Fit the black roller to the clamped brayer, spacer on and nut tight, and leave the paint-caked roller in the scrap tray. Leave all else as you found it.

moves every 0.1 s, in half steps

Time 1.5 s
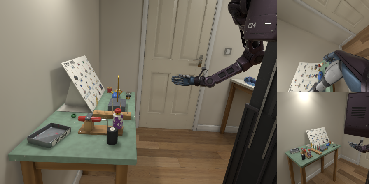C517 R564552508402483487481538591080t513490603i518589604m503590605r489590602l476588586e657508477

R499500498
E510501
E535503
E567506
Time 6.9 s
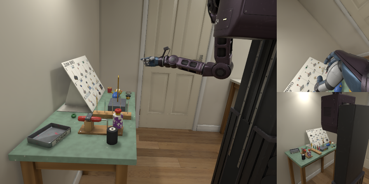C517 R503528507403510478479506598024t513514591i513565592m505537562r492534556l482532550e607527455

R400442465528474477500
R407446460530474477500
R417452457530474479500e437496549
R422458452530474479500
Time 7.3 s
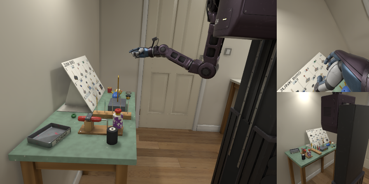C517 R486519499410528466463492592024t513514590i513565592m505537562r492534556l482532550e592529460

R428464450530472479500
R432468445530472479500
R437472443530472479500
R443476440530474479500
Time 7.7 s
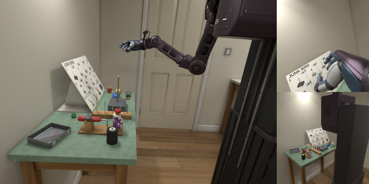C517 R474514489422547459445481582024t513514590i513565592m505537562r492534556l482532550e581526469

R449480435530474477500
R454482433530474477500
R458482430528472479500
R464484426528472479500
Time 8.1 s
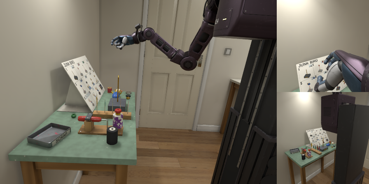C517 R465511477438565457429476567024t513514590i513565592m505537562r492534556l482532550e570522475

R469486417525476475500
R474484408525480469500
R483486415517490470500e427476498
R490486431509500475500e440474503
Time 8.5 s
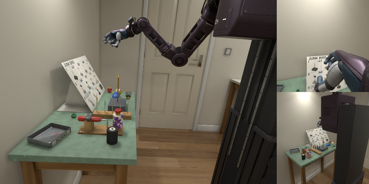C517 R462509461455581462419481556024t513514590i513565592m505537562r492534556l482532550e557518476

R493484438504506479500e449454532
R498482444504508481500e450402590
R503488451502510482500e447354623
R508496461500512480500e444328615
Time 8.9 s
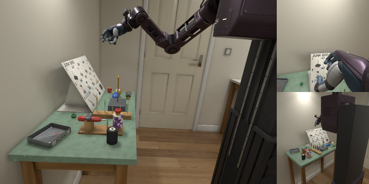C517 R461507451463587467421489560024t513514590i513565592m505537562r492534556l482532550e547502489

R508498467498514480500e440326575
R508496467498516482500e438334539
R510494465500518482500e437336511
R512492460500520480500e436344487
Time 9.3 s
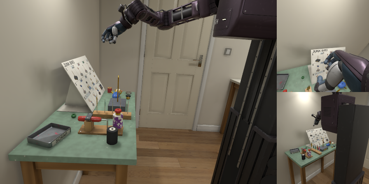C517 R463507445469590470427498569024t513514590i513565592m505537562r492534556l482532550e535472498

R514492460502522480500e436358465
R517490454502526478500
R522488445503530475500e439366418
R528484441505534473500e442368396
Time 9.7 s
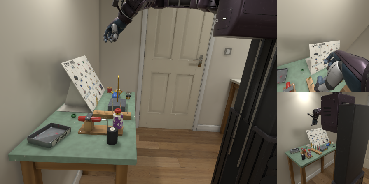C517 R466505437478594476441507580024t513514590i513565592m505537562r492534556l482532550e523447488

R532482440507538475500e453380384
R538482440507540475500e465404381
R542484439510538477500e475420382
R548484438510538477500e485428379
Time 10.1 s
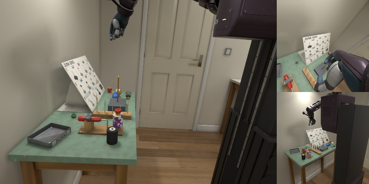C517 R473502427487598485464509593024t513514590i513565592m505537562r492534556l482532550e515427466

R552484438512538479500e493438380
R558484441514538480500e503446381
R562484443514536482500e509454384
R559486451512530485500e515464402
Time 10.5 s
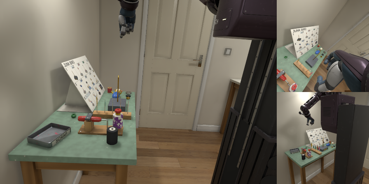C517 R484499417496600496489504599024t513514590i513565592m505537562r492534556l482532550e516416444

R548490463511522487500e516474424
R532494478507512491500e509488455
Re504494481
hold
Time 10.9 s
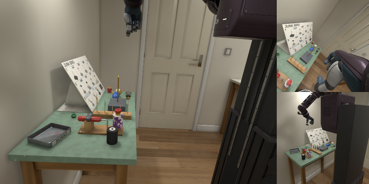C517 R489498414500600500497500600024t513514590i513565592m505537562r492534556l482532550e518412434

hold
hold
hold
R504500496
R506500495
